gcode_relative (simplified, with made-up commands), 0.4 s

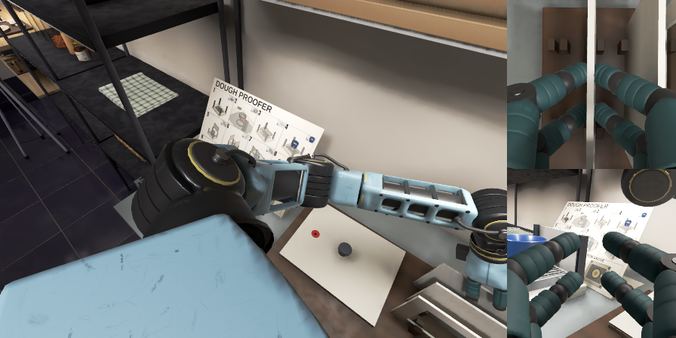R 149 171 168, 27 92 29, 94 -31 13, 16, tips 18 -16 131, 19 16 131, -19 16 131, -19 -16 131. L 571 19 130, 23 -44 -87, -88 -47 0, 0, tips 19 7 130, 19 -8 131, -19 -7 131, -19 8 131. Base. Head 69 49. Camera 81 73 664, 24 62 -75, 93 -36 0

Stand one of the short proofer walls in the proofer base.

T1 G91 G1 X0.0 Y0.0 Z0.0 A0.0 B0.0 C0.0 S16.4
T2 G91 G1 X0.4 Y0.0 Z43.9
T2 M100 (thumb) 0.0 1.1 0.3
